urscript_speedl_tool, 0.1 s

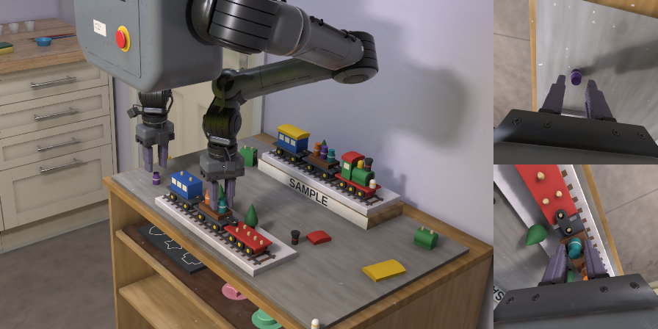R -33 766 1401, 0 100 0, -91 0 -41, 29. L -223 800 1666, 0 100 0, 78 0 63, 35. Base. Camera 871, 2 43 90, 100 -4 0

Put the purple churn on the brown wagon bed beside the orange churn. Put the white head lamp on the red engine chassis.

speedl(in_tool([0.000, 0.001, -0.125, 0.00, 0.00, 0.00]), a=5) # right
rq_move(176) # right
speedl(in_tool([0.000, 0.000, 0.000, 0.00, 0.00, 0.00]), a=5) # left
rq_move(161) # left
set_base([0.000, 0.000, 0.00])
